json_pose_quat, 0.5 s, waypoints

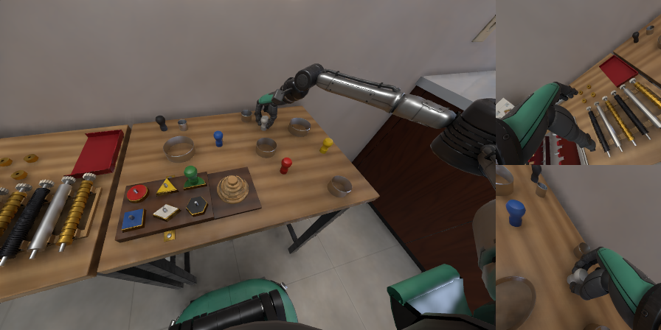R 637 -236 27, 0 0 -100, 86 51 0, 16, tips 15 31 125, 24 63 126, 6 62 125, -10 40 66, -21 39 59. L 417 473 228, 0 0 -100, -100 0 0, 96, tips 15 12 123, 21 -106 124, 4 -106 125, -13 -107 122, -28 -104 102. Base. Camera 170 -23 397, 60 -21 -77, -26 -96 6
{"right": {"position": [0.637, -0.236, 0.027], "rotation": [0.001, 0.497, 0.868, 0.000], "gripper": 0.016, "thumb": [0.015, 0.031, 0.125], "index": [0.024, 0.063, 0.126], "middle": [0.006, 0.062, 0.125], "ring": [-0.010, 0.040, 0.066], "little": [-0.021, 0.039, 0.059]}, "left": {"position": [0.417, 0.473, 0.228], "rotation": [0.000, 0.708, -0.706, 0.002], "gripper": 0.096, "thumb": [0.015, 0.012, 0.123], "index": [0.021, -0.106, 0.124], "middle": [0.004, -0.106, 0.125], "ring": [-0.013, -0.107, 0.122], "little": [-0.028, -0.104, 0.102]}, "base": [0.000, 0.000, 0.000]}

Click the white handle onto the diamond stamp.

{"right": {"position": [0.638, -0.236, 0.027], "gripper": 0.000, "thumb": [0.016, 0.043, 0.120], "index": [0.023, 0.058, 0.124], "middle": [0.006, 0.059, 0.123], "ring": [-0.010, 0.041, 0.063], "little": [-0.021, 0.039, 0.056]}}
